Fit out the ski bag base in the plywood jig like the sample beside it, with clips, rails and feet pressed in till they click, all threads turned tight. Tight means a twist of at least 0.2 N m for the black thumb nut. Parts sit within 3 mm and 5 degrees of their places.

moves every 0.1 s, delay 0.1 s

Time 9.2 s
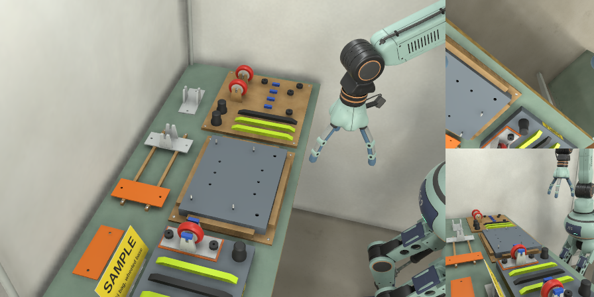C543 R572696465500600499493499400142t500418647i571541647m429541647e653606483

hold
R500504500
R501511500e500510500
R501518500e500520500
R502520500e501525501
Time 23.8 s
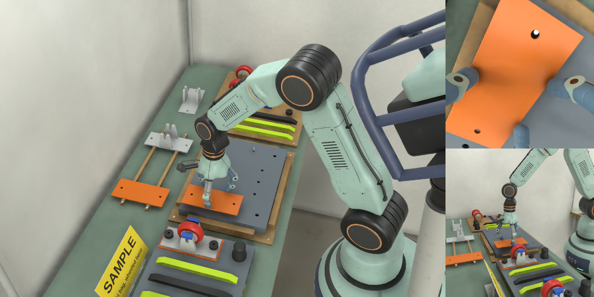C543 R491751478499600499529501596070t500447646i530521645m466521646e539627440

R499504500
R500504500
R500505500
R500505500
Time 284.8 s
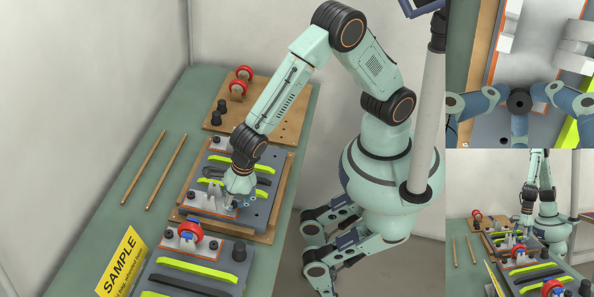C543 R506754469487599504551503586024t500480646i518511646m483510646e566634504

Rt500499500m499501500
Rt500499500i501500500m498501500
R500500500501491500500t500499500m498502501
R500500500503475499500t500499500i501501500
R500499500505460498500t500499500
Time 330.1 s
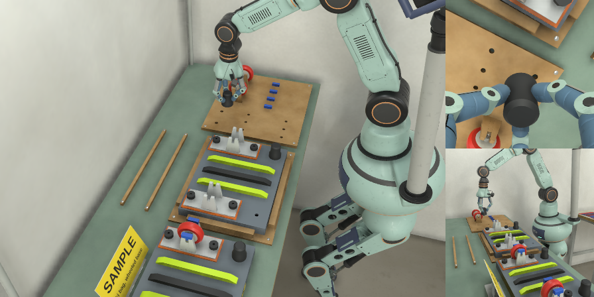C543 R503731564499600500406499533024t500481645i518511645m483511646e574626541

R512492441
R512496442
R511498442
R511500441
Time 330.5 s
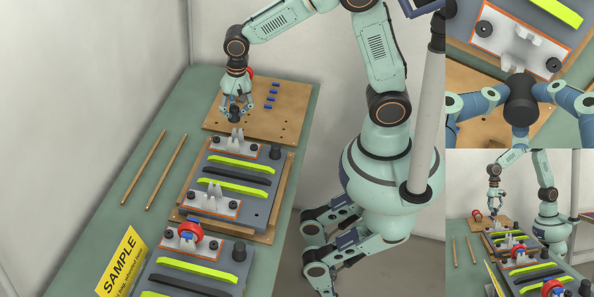C543 R508728539499600500406499533024t500481645i518511645m483511646e582621532

R511502440
R511504441
R511506442
R510508442
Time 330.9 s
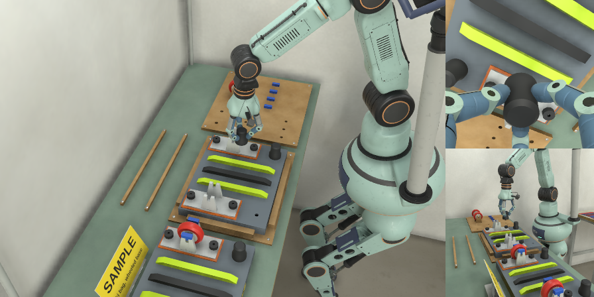C543 R514729513500600500406500533024t500481645i518511645m483511646e585620527

R511509441
R511511442499500500500
R511514442
R510517443
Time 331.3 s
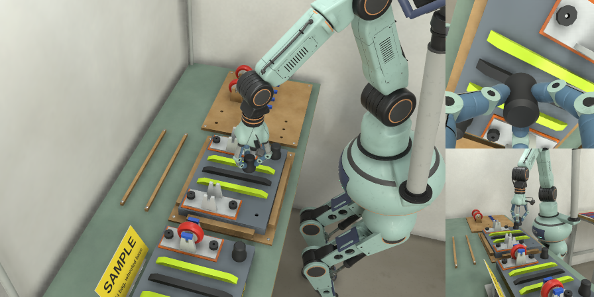C543 R519733487500600500406500533024t500481645i518511645m483511646e583621520

R510520446t500535475i457476458m543473456
R509523456
R506522469
R503517483
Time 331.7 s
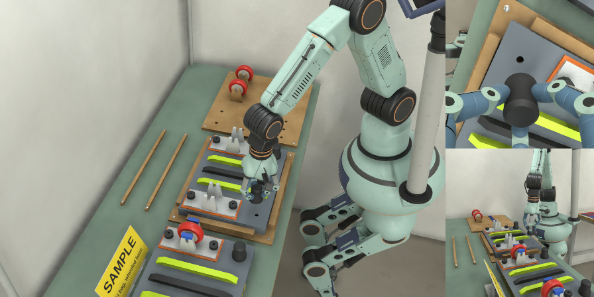C543 R523742467500600500406500533024t500481645i518511645m483511646e577625510

R501511494
R500510499
R500511500
R500508500
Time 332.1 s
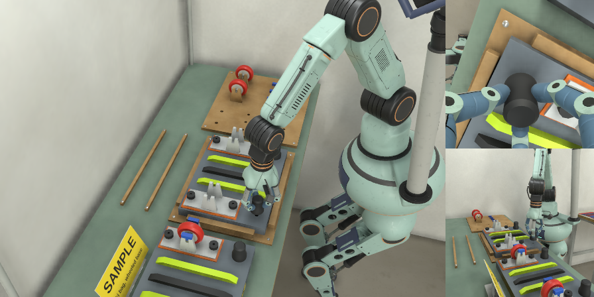C543 R523747464500600500406500533024t500481645i518511645m483511646e574628506

hold
hold
hold
hold
R500502500501500501500
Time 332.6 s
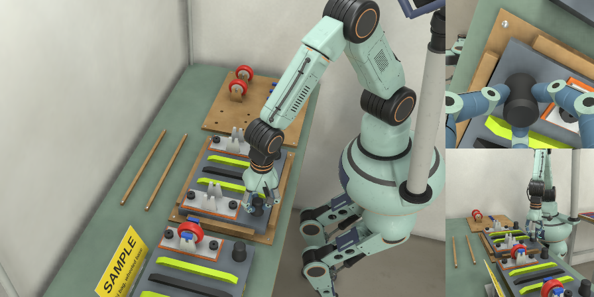C543 R523749464500600499406500533024t500481645i518511645m483511646e573629506

R500504500
R501505500
R501505500
R500505500
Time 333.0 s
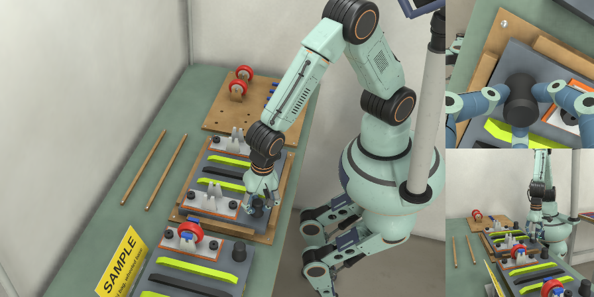C543 R524750464499600500406499533024t500481645i518511645m483511646e573629505

R500504500
R500503500
R500502500
hold
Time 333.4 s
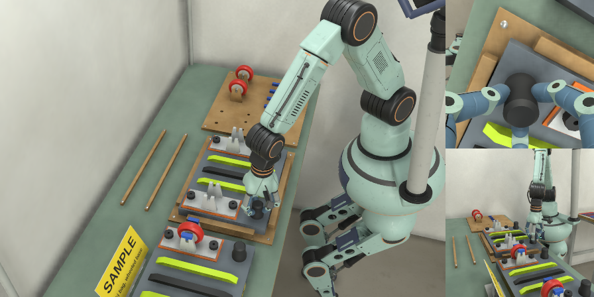C543 R524752464499600500406499533024t500481645i518511645m483511646e572630505

hold
R500500500i456477458
R500502500
R500504500
R500506500
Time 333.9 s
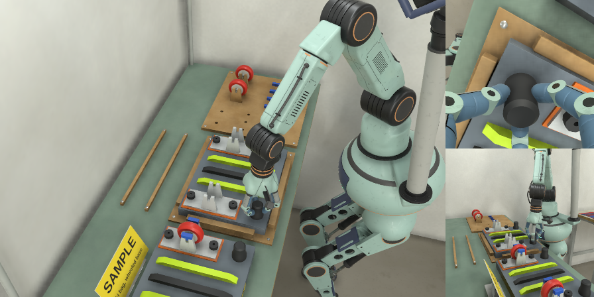C543 R524753464499600500406499533024t500481645i517511645m482511646e572630504

R500508500
R500510500
R500512500
R500513500t500535475i458474459m544475457
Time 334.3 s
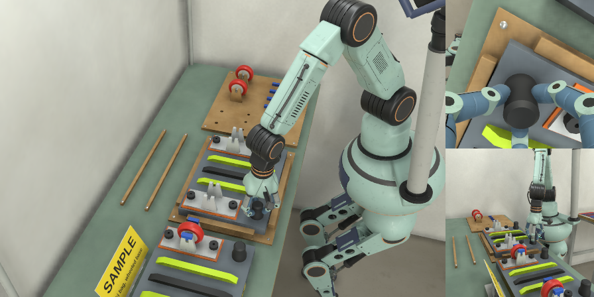C543 R524753464499600500406499533024t500481645i517512645m482511646e571630504

R500516500
R500518500
R499501499500500500500
R499500500500500499500
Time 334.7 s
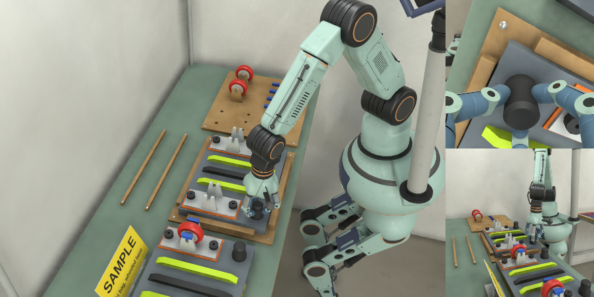C543 R524753464498600500406498533024t500482644i517511645m482511645e571631504

hold
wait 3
R500500500
hold
hold
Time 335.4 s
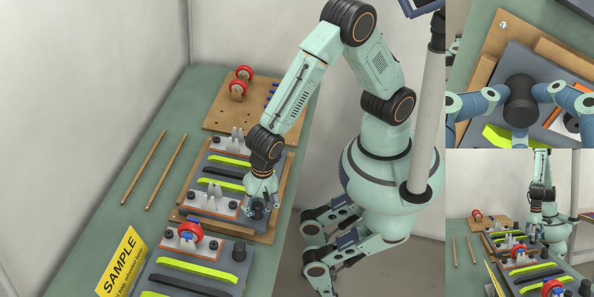C543 R523753463499600500406499533024t500481644i517511645m482511645e572630504

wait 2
Rt500520490i475485484m526485484
Rt500501500i499500500m501500500
Rt500498500i501501500m499501500
Rt500496500i503502500m497502500
Rt500493500i506503500m494503500
Rt500491500i507503500m493504500
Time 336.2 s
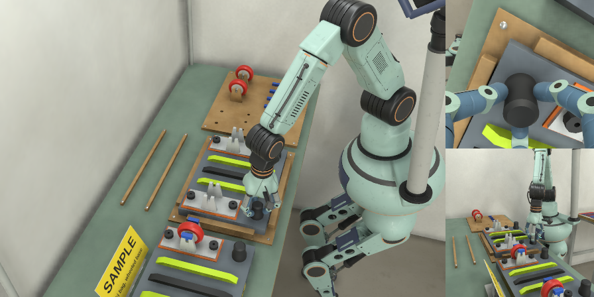C543 R523753463499600500406499533030t500478645i520513646m480512646e572630504

Rt500494501i505502501
Rm498501500
Rt500499501
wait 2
R500495500t500502500i496498499m503498500
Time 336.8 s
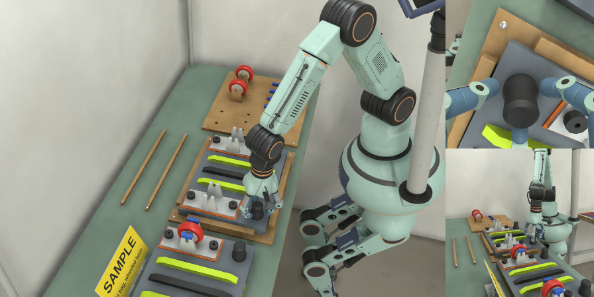C543 R523753464499600500406499533045t500469646i526516647m474515646e572630504

R500489500501500500500t500510497i487492495m512493496
R500483500t500504499i495497498m504497499
R500480500t500498501i503502501m498501501
R500484501i506503503m494503503
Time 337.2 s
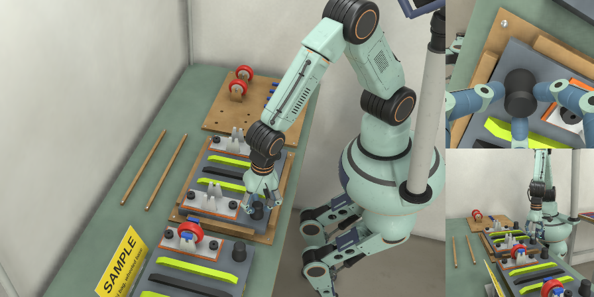C543 R523749464499600501406499533031t500476645i520512644m480512644e573629506

R500490504500501500500t500497501i505502502m496502502
R499490513500504499500i502501500
R498487525500507499500
R497486540500511500500
